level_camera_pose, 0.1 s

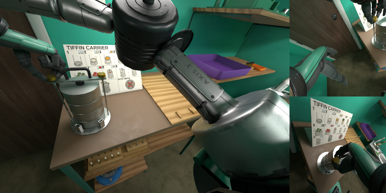R -289 192 303, 0 100 -1, 50 1 87, 18, tips 14 31 124, 24 63 125, 6 65 125, -9 41 57, -21 40 52. L -412 158 76, 0 100 0, 57 0 -82, 96, tips 15 12 123, 21 -106 124, 4 -106 125, -13 -107 122, -28 -104 102. Base. Head -35 29. Camera 440, 7 62 78, 99 -12 0
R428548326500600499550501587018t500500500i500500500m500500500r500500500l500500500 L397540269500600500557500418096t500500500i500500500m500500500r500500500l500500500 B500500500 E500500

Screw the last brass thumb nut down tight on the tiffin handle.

R428548326501600499543501590004t500502500m500499500l501500500 E501500
